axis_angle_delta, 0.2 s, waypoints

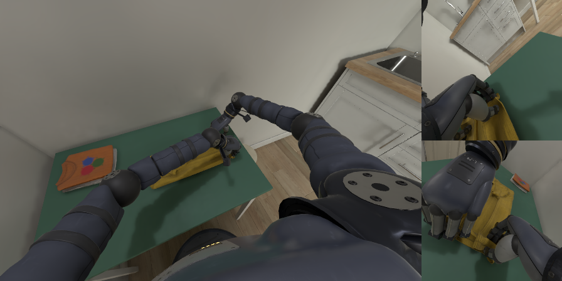R 545 -266 18, -10 0 -100, -1 100 0, 17, tips 16 29 125, 21 61 125, 4 61 124, -13 62 121, -28 65 109. L 436 -270 18, 11 -1 -99, -1 100 -1, 14, tips 15 -32 125, 21 -61 126, 4 -61 125, -13 -62 122, -28 -63 109. Base. Head -23 52. Camera 117 -29 630, 56 -24 -79, -40 -92 0

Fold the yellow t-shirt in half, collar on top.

right position: -0.1 0.5 -0.3; rotation: -0.16 0.98 0.10 0.3; gripper: 1.0; thumb: -0.1 0.6 0.0; index: 0.0 -0.4 0.0; middle: 0.0 -0.3 0.1; ring: 0.0 -0.3 0.0; little: 0.1 -0.6 0.0
left position: 0.1 0.7 -0.5; rotation: 0.80 0.52 0.31 0.4; gripper: 0.0; thumb: 0.0 -0.5 0.0; index: 0.0 0.6 0.0; middle: 0.0 0.5 0.0; ring: 0.0 0.5 0.0; little: 0.1 0.5 0.0
